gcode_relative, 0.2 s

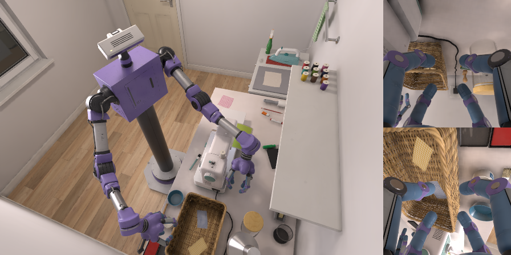R 678 -433 923, 26 38 -89, -88 47 -6, 64, tips 0 -42 179, 42 0 178, 0 42 178, -42 0 178. L 817 -14 928, 16 -59 -79, 50 74 -45, 64, tips 0 42 179, 42 0 179, 0 -42 179, -42 0 179. Camera 1019 -463 2109, -46 40 -79, 74 67 -9

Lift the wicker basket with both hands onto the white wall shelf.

T1 G91 G1 X0.0 Y0.0 Z0.0 A0.0 B0.0 C0.0 S64.5
T2 G91 G1 X0.8 Y-0.5 Z-0.5 A0.0 B0.0 C0.0 S63.5
